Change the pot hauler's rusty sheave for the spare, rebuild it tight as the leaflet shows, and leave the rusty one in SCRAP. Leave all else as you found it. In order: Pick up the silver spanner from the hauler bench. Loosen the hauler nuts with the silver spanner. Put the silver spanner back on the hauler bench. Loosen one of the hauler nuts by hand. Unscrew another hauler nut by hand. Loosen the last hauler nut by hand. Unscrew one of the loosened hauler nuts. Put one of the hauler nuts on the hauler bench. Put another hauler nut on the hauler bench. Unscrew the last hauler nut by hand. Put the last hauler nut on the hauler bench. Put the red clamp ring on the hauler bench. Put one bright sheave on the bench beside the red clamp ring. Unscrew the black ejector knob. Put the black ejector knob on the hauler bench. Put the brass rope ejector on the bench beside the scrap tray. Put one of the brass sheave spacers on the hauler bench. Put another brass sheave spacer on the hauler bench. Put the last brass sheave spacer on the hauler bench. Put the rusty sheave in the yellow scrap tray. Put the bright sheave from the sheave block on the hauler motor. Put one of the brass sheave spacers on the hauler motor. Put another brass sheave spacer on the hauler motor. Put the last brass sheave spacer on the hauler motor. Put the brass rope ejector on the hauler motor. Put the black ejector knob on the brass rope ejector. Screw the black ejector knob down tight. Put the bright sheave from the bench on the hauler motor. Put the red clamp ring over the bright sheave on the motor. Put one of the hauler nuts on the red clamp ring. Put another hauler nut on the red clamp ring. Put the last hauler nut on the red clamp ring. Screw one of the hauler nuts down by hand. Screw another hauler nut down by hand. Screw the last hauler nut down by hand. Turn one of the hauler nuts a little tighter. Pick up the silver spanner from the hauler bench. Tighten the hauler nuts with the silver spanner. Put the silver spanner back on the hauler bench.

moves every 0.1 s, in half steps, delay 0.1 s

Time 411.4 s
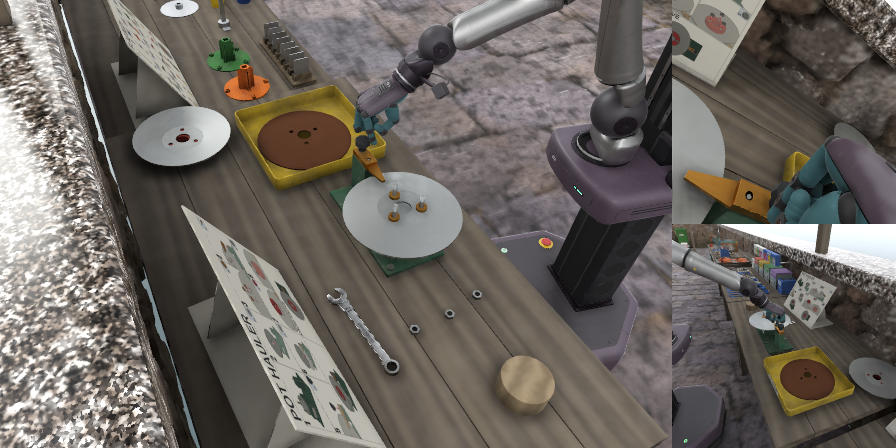C547 R521685484492600497404491472000t521544580i518541622m506543574r490540566l478539560e630598508

R461498497
R462498517i499508503
R467498534i498510504
R476498551i498511505
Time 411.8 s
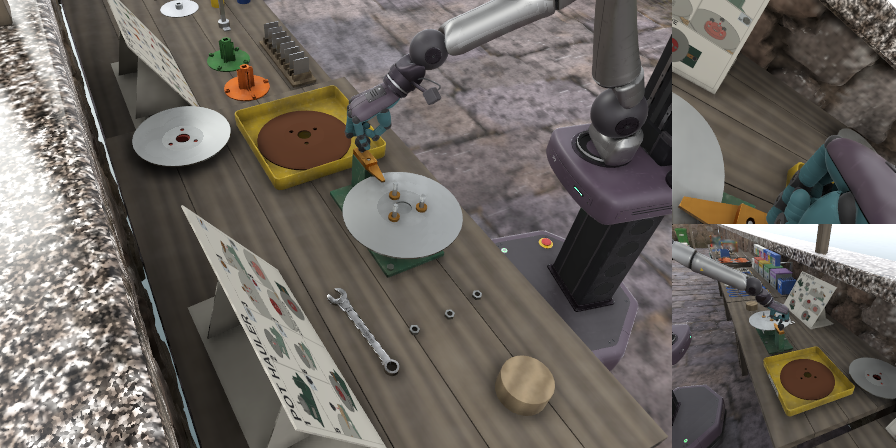C547 R516685480492600497404492472000t521544580i519540621m506543574r490540566l478539560e626600507

R492500558i498507502
R509500551i499503501
R525498538
R534498522i500501500
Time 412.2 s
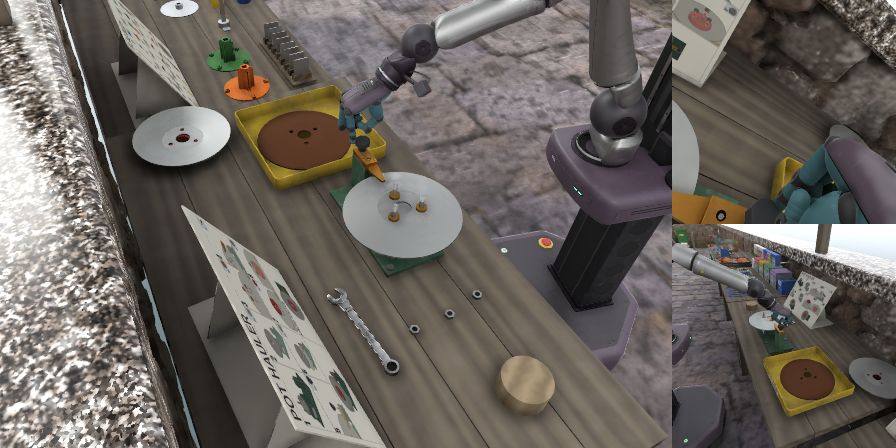C547 R514685488492600497404491473000t521544580i516554626m506543574r490540566l478539560e625601511

R539498505i500497499
R538500487i501495499
R535500470i500496499
R527500455
